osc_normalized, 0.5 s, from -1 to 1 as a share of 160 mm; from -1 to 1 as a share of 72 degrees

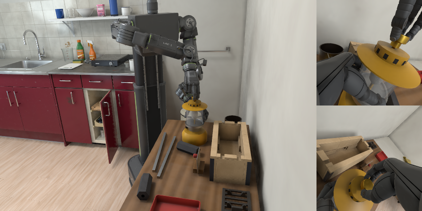R 590 -1 225, 0 1 -100, 96 -30 -1, 20, tips 12 25 104, 20 57 105, 6 59 105, -9 36 47, -18 35 43. L 585 3 120, 68 -57 -47, -65 -76 -1, 75, tips 13 4 105, 18 -85 106, 4 -82 105, -10 -80 102, -23 -79 90. Base. Camera 1563 -506 624, -88 30 -37, 34 94 -5

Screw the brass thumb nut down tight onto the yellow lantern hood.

[-0.001, 0.005, 0.025, -0.005, -0.002, -0.109, 0.87, 0.006, -0.007, -0.002, 0.000, 0.000, 0.000, 0.000, 0.000, 0.000, 0.000, 0.000, 0.000, 0.000, 0.000, 0.000, 0.001, 0.001, -0.001, 0.000, 0.000, 0.000, -0.49, 0.000, 0.000, 0.000, 0.000, 0.000, 0.000, 0.000, 0.000, 0.000, 0.000, 0.000, 0.000, 0.000, 0.000, 0.000, 0.000, 0.000, 0.000]
